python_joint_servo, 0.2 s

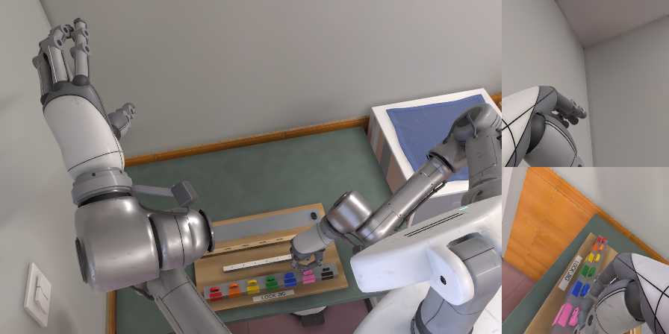R joints 44 66 -91 130 19 -35 43, 437 -160 60, -1 0 -100, 53 85 -1, 0, tips 19 44 122, 20 57 123, 7 47 73, -11 45 65. L joints 83 10 15 137 17 -101 37, 504 146 853, 77 -62 -17, -35 -19 -92, 104, tips 9 10 133, 25 -112 135, 6 -113 135, -11 -113 131. Torso joints 811. Base. Camera -7 313 1235, 52 -39 -76, -66 -75 -8
right.servo_j([0.768, 1.155, -1.586, 2.266, 0.329, -0.610, 0.759])
right.gripper.move(0.000)
right.move_thumb(0.019, 0.044, 0.122)
right.move_index(0.020, 0.057, 0.123)
right.move_middle(0.007, 0.047, 0.073)
right.move_ring(-0.011, 0.045, 0.065)
left.servo_j([1.454, 0.171, 0.253, 2.396, 0.302, -1.771, 0.649])
left.gripper.move(0.104)
left.move_thumb(0.009, 0.010, 0.133)
left.move_index(0.025, -0.112, 0.135)
left.move_middle(0.006, -0.113, 0.135)
left.move_ring(-0.011, -0.113, 0.131)
torso.move(0.811)
base.move(0.000, 0.000, 0.000)

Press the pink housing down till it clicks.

right.servo_j([0.758, 1.150, -1.584, 2.263, 0.317, -0.612, 0.760])
right.move_thumb(0.019, 0.047, 0.121)
right.move_index(0.020, 0.055, 0.122)
right.move_ring(-0.011, 0.045, 0.064)
